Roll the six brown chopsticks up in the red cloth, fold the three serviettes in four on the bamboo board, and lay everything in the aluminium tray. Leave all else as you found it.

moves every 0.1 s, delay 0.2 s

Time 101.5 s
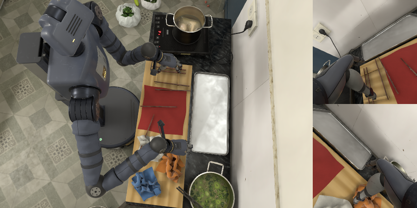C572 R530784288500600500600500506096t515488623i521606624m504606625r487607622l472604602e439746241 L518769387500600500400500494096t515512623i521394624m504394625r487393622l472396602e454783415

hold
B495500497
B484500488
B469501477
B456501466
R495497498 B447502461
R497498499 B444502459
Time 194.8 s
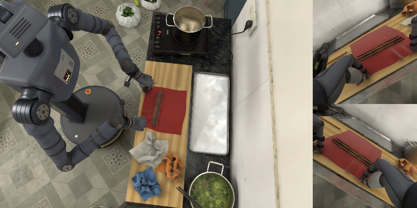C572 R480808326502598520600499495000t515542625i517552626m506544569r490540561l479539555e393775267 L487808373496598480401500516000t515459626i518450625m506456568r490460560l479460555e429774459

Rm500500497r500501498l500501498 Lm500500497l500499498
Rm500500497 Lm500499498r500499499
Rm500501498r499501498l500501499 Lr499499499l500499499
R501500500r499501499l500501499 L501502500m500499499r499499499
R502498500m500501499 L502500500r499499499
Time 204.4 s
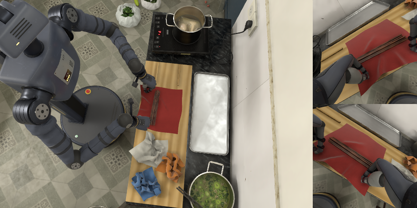C572 R481808328482596522598520495000t513542626i517551626m506545563r490543556l478542551e403774270 L487809373477596482403479515000t514460625i517450625m506455563r490458557l478459551e436772455

R495502500 L493502501
R496502500 L495502501
L497502501
hold
hold
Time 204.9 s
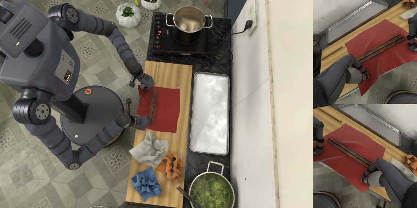C572 R479808328482596522598520495000t513542626i517551626m506545563r490543556l478542551e401774269 L484809373477596482403479515000t514459625i517450625m506455563r490457556l478458551e434773456

R498497500t502514496i502488496 L498497501t502487496i502511496
R497492500500500499500t502505498i501497498m500499503r500499502l500499501 L497492501500500498500t502496498i501502499m500501503r500501502l500501501
R495491501499500494500t502490500i499512501m500499507r500499504l500499503 L495490501499500493500t502509499i499489501m500501506r500502507l501502506
R492494501498500490500t502483499i499517500m500499506r500498509l501498508 L491494501499500490500t501514499i498482501m500502509r500502506l501502505
R489496501498500487500t501485499m500499505 L489496501499500488500t501514499i498481500m500501508
R489496501499500487500t500489499m500500502r500499505 L489496501499500487500i499487499m500500506r500500502l500500502
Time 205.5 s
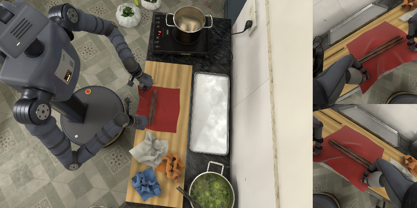C572 R478806328483596522598518495000t514542626i517553626m506544565r490542557l478541552e400774268 L483806373479596482403482515000t514461625i517450625m506456564r490458557l478459551e433773457

R489497501499500487500m500500502 L490497501499500487500i500494499m500500502r500500502l500500502
R490498501499500487500m500500502r500500501l500500501 L490498500499500487500m500499501r500500502
R490498501499500487500m500500502 L490497501498500487500r500500502l500500502e483501510
R490498501498500487500m500500502 L489497501498500487500r500500502e483500510
R489498501498500487500m500501502 L489498501499500487500r500500502
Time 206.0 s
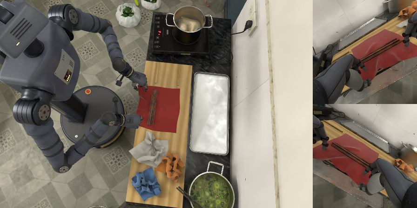C572 R473804328509598519600492494016t515525624i516569626m506543572r490540565l479539559e387775265 L478804374504598480401507515016t515475624i516431626m506457574r490460564l479461558e423775462

R489498501499500487500 L489499501499500487500
R490498501499500487500m500500501 L489498501498500487500l501500501
R490498501499500487500e475498502 L490498501498500488500
R492498501499500490500 L492498501499500490500
R494499501499500493500 L494499500500500493500
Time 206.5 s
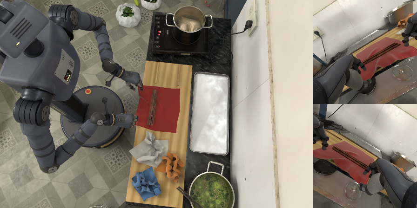C572 R468802329532593516595468495017t515525624i516569626m506544574r490541566l479539560e372775265 L473803374528593477406531515017t515476624i516430626m506456574r490460566l479461559e413775466

L497500500500500496500
hold
hold
hold
hold
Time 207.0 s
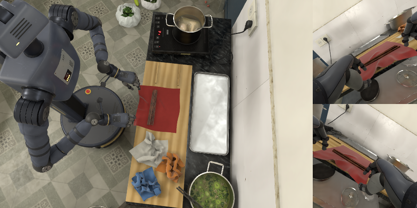C572 R466801329542589515591458496017t515525624i516569626m507543574r490541566l479539560e365774266 L471802374538589476410542515017t515476624i516430626m506456574r490460566l479461560e408776467

hold
hold
R500500500500500499500
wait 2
R500502500500501498500 L500502501500500498500
R499504499499501496500 L499504501500499496500
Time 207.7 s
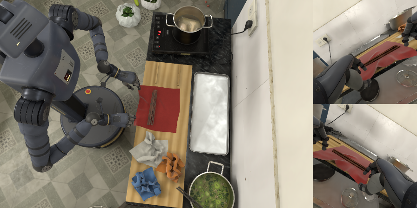C572 R466802329543589515590457496017t515525624i516569626m507543574r490541566l479539560e365774266 L471802374538589476410542515017t515476624i516430626m506456574r490460566l479461560e408776467

R499507499499501493500 L498506502499499493500
R499508500499501491500 L499507503499499490500
R498510500498501490500 L499509503499499489500
R499510500498501489500 L499509503499499490500e490500500
R499510500499501489500 L498509503500499490500e492500500
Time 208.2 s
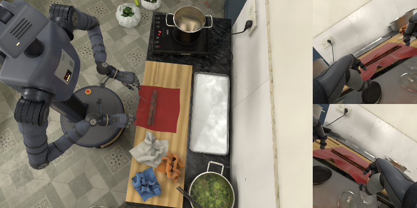C572 R466804329551585513586449495017t515525624i516569626m507543574r490541566l479539560e359775270 L471804375547585477415551513017t515476624i516430626m506456574r490460566l479461560e404776468

R499509499499502489500e479504527 L499509503500499489500e492501498
R498510499498502490500e481504527 L499510503499499489500e493503497
R498510499498501490500e486503524 L499510503499498490500
R499510499498501490500e496502512 L499509503499498490500
R500510500498501489500e507502497 L500508502500499490500
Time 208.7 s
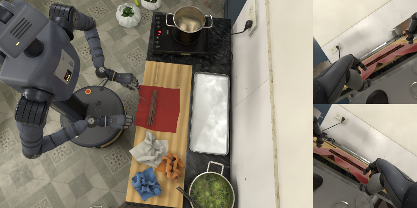C572 R466809328567573510574433495017t515525624i516569626m507543574r490541566l479539560e348777284 L471809377564574477427567511017t515476624i516430626m506456574r490460566l479461560e399777467

R503507500498501489500 L502507501500499490500
R506504499499501489500 L506504500499499489500
R509503499499501490500 L509503499499499490500
R511502499499501492500 L511502499499499492500
R513500499499501495500 L512500498500500495500
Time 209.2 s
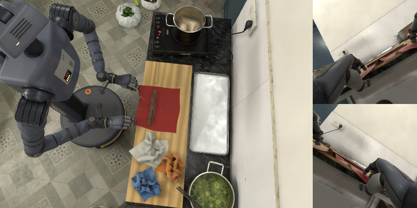C572 R467813328580559506560420496017t515525624i516569626m507543574r490541566l479539560e351779283 L473812378577560478441580509017t515476624i516430626m506456574r490460566l479461560e398778464

R512499499 L512498499
R508499499 L508498500
L503499500
hold
L500500500
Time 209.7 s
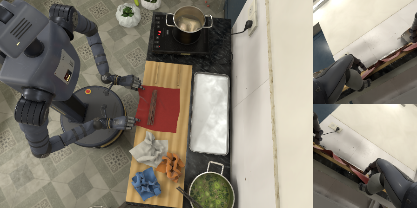C572 R473813327585553504553415496017t515525624i516569626m507543574r490541566l479539560e358781283 L479812377582553478447585508017t515476624i516430626m506456574r490460566l479461560e401780462

hold
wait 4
R499498500t500502500i500496499 L499499500t500498500i500503500
R498497500t500505500i500493500 L498499500t500496500i500505500
R498496500i500494500 L498498500t500496500i500505500
R498496500t500504500i500495500 L498498500t500496500i500505500
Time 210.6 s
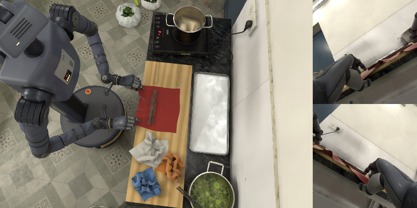C572 R473812327585553504553415496015t515525624i516567625m507543574r490541566l479539560e357781283 L478811377582553478447585508016t515475624i516432626m506456574r490460566l479461560e401780462

R498496500t500504500i500494500 L498498501t500496500i500505500
R498497500t500504500i500494500 L498498501i500506500
R498496501t500504500i501494500 L498498500t499497500i500506500
R498496501t500504500i501494500 L498498500t499496500i500506500
Rt500504500i501494500 Li501506500
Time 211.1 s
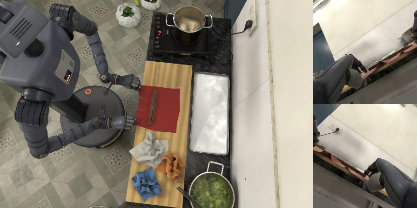C572 R472811327585553504553415496004t515532624i516559626m507543574r490541566l479539560e356780283 L477810377582553478447585508007t516469624i516439626m506456574r490460566l479461560e401779463

Rt500504500i501494499 Lt500496500i501506499
Rt500505500i501494498 Lt500496500i501506499
Rt500505500i501495499 Lt500496500i500505499
Rt499506500i500496499 Lt500495500i500504499
Rt499507500 Lt500494500i501505499
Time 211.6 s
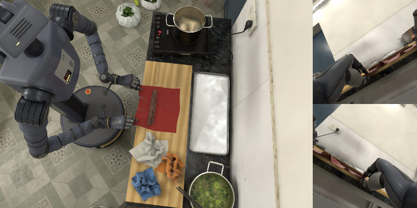C572 R472810327585553504553415496000t515537625i517552625m506543574r490541566l479539560e355780283 L477810377582553478447585508000t515464624i517448626m506456574r490460566l479461560e401779463

Rt500509499i500497499 Lt501493500
Rt501507497i501494498 Lt500492499i500501499
Rt501512496i502489497m500500498r500500498l500500498 Lt501493498i501504499
Rt501515494i502486495m500500497r500500497l501500497 Lt501488496i501509497m500500498r500500498l500500498
Rm500500497 Lt502484494i502513495m500500497r500500497
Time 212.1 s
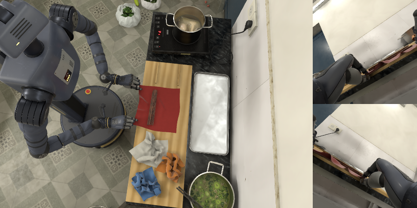C572 R472810327585553504553415496000t515538626i516553626m506543574r490541566l479539560e355780283 L477810377582553478447585508000t514463626i517448626m506456574r490460566l479461560e401779463

Rm500500497r500500497l501501497 Lm500500497l501500497
R500498499500500501500m500500497r500500497 L500498501500500501500m500500497r500500497
R501496498500500502500m500500497l500500498 L501496501500500502500t502485495m500500497r500500497l501500497
R502495498500500503500m500500497r500500497l500500498 L502495502500500503500m500500497r500500497
R502494498501500504500m500500497l500500498 L503493502501500504500m500500497r500500497l500500498
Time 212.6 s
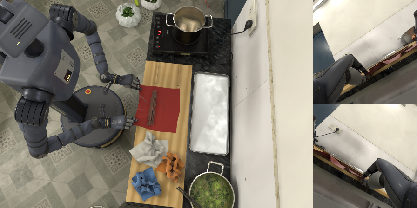C572 R472809327584554504554416496000t515538625i516552626m507543569r490541561l479540555e355780283 L477809378581554478446584508000t514462625i516448626m506456570r490460563l480461557e400779463

R502493498501500505500m500500497r500501497l500501498 L504492502501499505500m500500497r500500497l500500498
R502493498500500505500m500500497l500501498e490500511 L503492502501500505500m500500497l500500498
R502493497500500505500r500501498e490501514 L503492502501500504500m500500497r500499497l500499498
R502493497500500504500m500501498l500501498e491501513 L503492502500500504500m500500497
R502494498500500503500r499501499 L502494501500500504500m500499498l500499499
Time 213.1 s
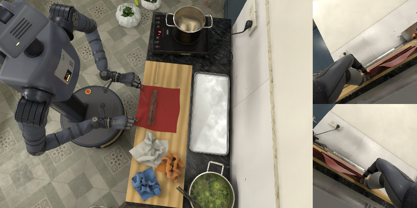C572 R473806326580560505560420496000t514538625i516552626m507543565r490541558l479541552e351780286 L478806379577561479440579509000t514462625i516448626m506456566r490460559l479460553e400778465

R501495499500500502500m500501499 L501496501m500499498r499499499l500499499
Rm500501499r500501499
Rr500501499 Lr499498499l500499499
hold
hold
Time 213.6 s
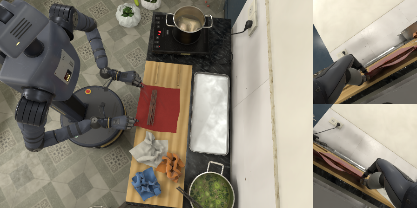C572 R473804325577563505564423496000t514538625i516552626m507545563r490542556l478542551e348780291 L479804379574564479436577509000t514462625i516448626m506455562r490458556l478459551e401777467

hold
hold
hold
hold
hold
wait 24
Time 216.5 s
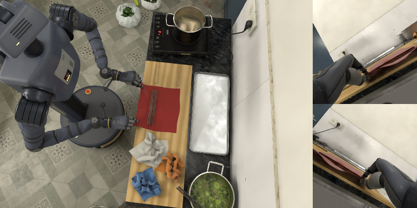C572 R473804325577563505564423496000t514538625i516552626m507545563r490543556l478542550e348780291 L479804379574564479437577509000t514462625i516448626m506455562r490457556l478458551e401777467

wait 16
R502499499500500503500 L503498500500500503500
R504497499501500505500 L505496500501500505500
R506494499501500506500 L507493500501500507500
R508492499501500508500 L508492500501500508500
R509492499501500510500 L509492499502500509500
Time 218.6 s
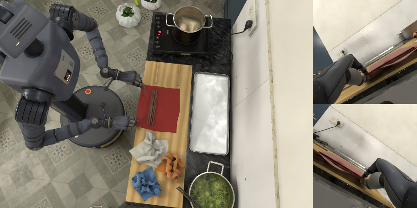C572 R474803325575566505566425495000t514538625i516552626m507545563r490543556l478542550e348781293 L480803379572567479434574509000t514462625i516448626m506455562r490457556l478458551e401777467

R509493498500499510500 L510492499502500509500
R509493498500499510500 L509491500501500510500
R508492499501500510500 L509491501501500510500
R508493499501500510500 L510492500501500509500
R509494499501500510500 L510493499502500509500
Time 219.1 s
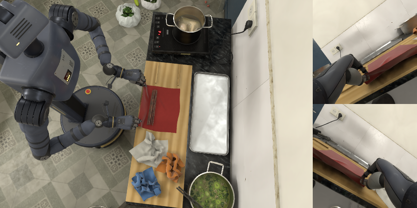C572 R478800324563577506578437495000t514538625i516552626m507545563r490543556l478542550e360780279 L484799379559578481422562511000t514462625i517448626m506455562r490457556l478458551e407776467

R510495498501500510500 L511495499502500510500
R510496499500500510500 L511496499501500510500e521496497
R510497499500500509500 L511497499501500509500e521495497
R511498499501500509500 L511497499502500509500
R511498499501500510500 L511497499502500509500
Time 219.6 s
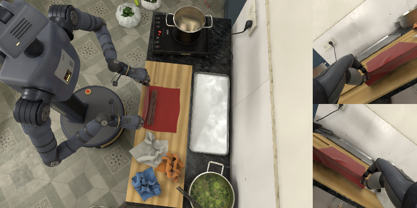C572 R482797324549587507587451494000t514538625i516552626m507545563r490543556l478542550e375779272 L489797379546587483413548512000t514462625i517448626m506455562r490457556l478458551e416775465

R511497499501500510500 L511498499501500509500
R511498499501500510500 L512498499501500510500
R511498499501500509500 L512498499501500510500
R511498498500500509500 L512498499501500509500
R511498498500500510500 L512498499501500509500
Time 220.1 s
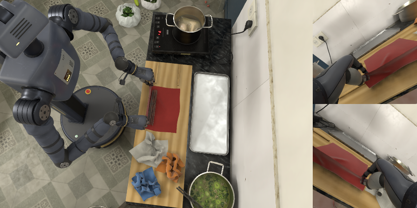C572 R488796323533594508594468493000t514539625i516552626m507545563r490543556l478542550e388778271 L494796378530594485406532513000t514462625i517448626m506455562r490457556l478458551e426773462

R511499499501500510500 L511498499502500510500
R511500499501500509500 L511500499502500510500
R511502499501500509500 L512503499501500509500
R511504498501500509500 L512504499501500509500
R511505499500500510500 L511505499502500509500
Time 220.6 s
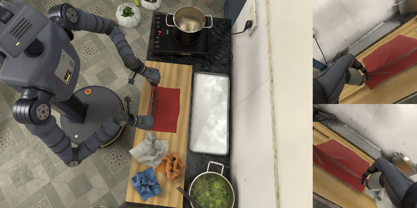C572 R493796323514599510599487493000t514539625i516552626m507545563r490543556l478542550e401777273 L500795377511599488402512514000t514462625i517448626m506455562r490457556l478458551e436771457

R511505499500500510500 L511506499502500509500
R511505499501500509500 L511506499501500509500
R511506498501500509500 L511506499501500509500
R511506498501500509500 L511506499501500509500
R511505499501500509500 L511506499501500510500
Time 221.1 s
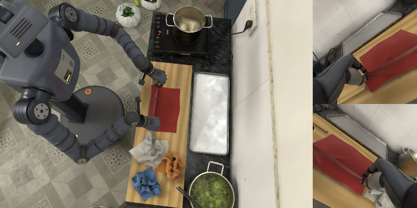C572 R499799322496599511600505493000t514539625i516552626m507545563r490543556l478542550e412774276 L506798377493599490401495514000t514462625i517448626m506455562r490457556l478458551e443769452

R511507499500500509500 L510508500502500510500
R510509499500500509500 L509510499502500509500
R508511499501500510500 L508512500501500509500
R506511499501500509500 L506513499501500509500
R504510499500500507500 L505511500501500507500
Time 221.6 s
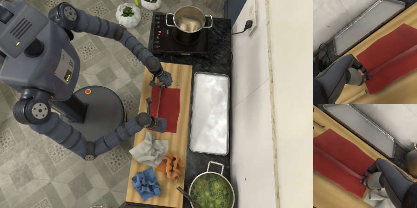C572 R504803322479597512597522493000t514539625i516552626m507545563r490543556l478542550e421771280 L511803376476597493404477514000t514462625i517449626m506455562r490457556l478458551e449766445

R503508499500500505500 L503508500501500505500
L502504500
hold
R500500500
hold
